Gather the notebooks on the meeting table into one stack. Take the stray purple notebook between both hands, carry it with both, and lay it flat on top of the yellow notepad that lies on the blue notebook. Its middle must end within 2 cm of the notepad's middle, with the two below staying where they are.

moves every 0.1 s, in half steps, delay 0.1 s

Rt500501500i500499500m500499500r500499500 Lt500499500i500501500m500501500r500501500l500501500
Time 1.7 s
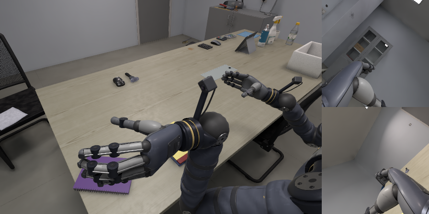C539 R573593400408484463467477592096t515488623i521606624m504606625r487607622l472604602e684662395 L477561303401498515514528595096t515512623i521394624m504394625r487393622l472396602e529650314

R493504496501500499500t500509501i500491501m500491500r500491500l500493504 L489508505500504497500t500496501i500505501m500505500r500505500l500503502
R482510487507500496500t500512501i500487501m500488500r500488500l500491505 L470520518499510493500t500495501i500506501r500505500
R468516475513498493500t500508501i500492501m500488500r500488500l501491504 L450534529497516489500t500495501i500505501m500505500r500505500
R458522468516498493500t500506500i500495500m500495500r500495500l501496502 L434546538497522483500t500494501m500501500r500503500l500503502e509512489
R451528464517498492500t500502500i500499500m500501500r500497500l500497501 L427554545498524480500t500485502i500507501m500503500e506510486
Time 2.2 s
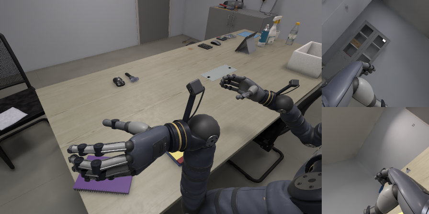C539 R568596396408490462466472590079t515499624i521594626m504593625r488593622l472595607e681663396 L470567307403505523524527593091t515506624i521401626m504399625r488399622l472399604e530652314

R447530462520498489500t500513501i500494500m500498500 L427558548496526479500t500495501i500502500m500502500r500501500
R447530462520498489500t500502500i500501500m500499500 L427562551496528479500t500504499i500498499
R447532462520498489500t500513500i500494500m500495500r500499500 L430564554495530477500i500496499
R446534461523496489500t500496499i500501500m500498500l500499501e462498506 L434566552495530477500e495502486
R444536459523496489500m500499500e462494509 L437568553495530477500e492500483
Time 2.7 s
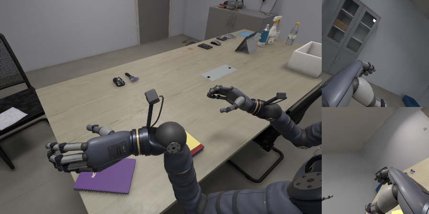C539 R554605385409506460461459583064t515510625i521588626m504591625r488592622l472592608e670664394 L450584322415525547552523582088t515504624i521402625m504401625r488401622l472401605e532654311

R446536461523498489500l501500500e459496503 L441568554496530476500e490498487
R447536462520498489500l500501500e459496501 L445568553496532476500
R446538464520498489500 L452566551495532477500
R446538464523498489500 L455564549495530477500
R447538465523498489500 L459564547496530476500
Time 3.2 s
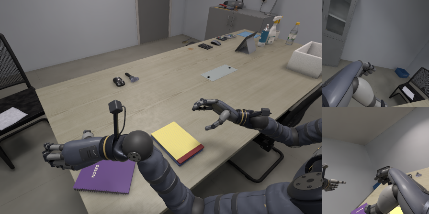C539 R539616375411523460454447572072t515503624i521591626m504590625r488591622l472592608e659663395 L436603337439543567577511563089t515505624i521402625m504401625r488401622l472401605e529653308

R448538466521498488500 L464564546496530476500
R448538466521496488500 L469562543496530479500
R448538466523496489500e456484503 L472560540496530479500
R450538468521498491500e456484501 L475560538495530477500
R450538468520498489500e455486496 L480558534496532476500
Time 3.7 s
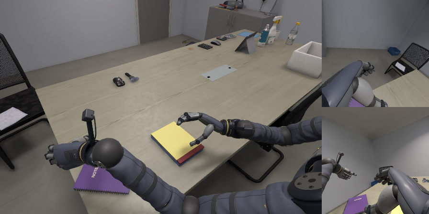C539 R523628365416541465446438557072t515503624i521591626m504590625r488591622l472592608e645660394 L428623351474557578593493536089t515505624i521402625m504401625r488401622l472401605e522647306

R451540469521498488500e455484493 L482556531496530476500
R450540471521498488500e455482493 L485552528495530477500
R451538472521498491500e453480495 L488550525495530477500
R451538472523496489500e450470506 L490550521495530477500
R451540472521496488500e447456517 L493548518495530477500
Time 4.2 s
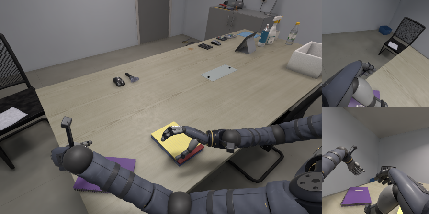C539 R510640357422556473438434542072t515503624i521591626m504590625r488591622l472592608e632654393 L425638358511561578596472509089t515505624i521402625m504401625r488401622l472401605e514637305

R452540476520498489500e444448520 L493544513495530477500
R457536478521498491500e446448513 L494538508496528479500
R459534478520498489500e448450506 L497534506498526480500
R466528482516498490500e456458501 L499528501497522483500
R475520488511498495500e468470498 L500520500496516487500
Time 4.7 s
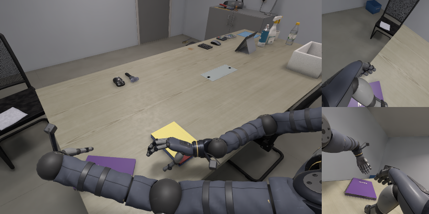C539 R499649352428567483432434530072t515503624i521591626m504590625r488591622l472592608e620643396 L425647360540559571589455487089t515505624i521402625m504401625r488401622l472401605e506623306

R486510494509500497500e482482498 L503512500496508493500
Re493492498
R501500499500500500500 L501502499500500500500
L500500500
hold
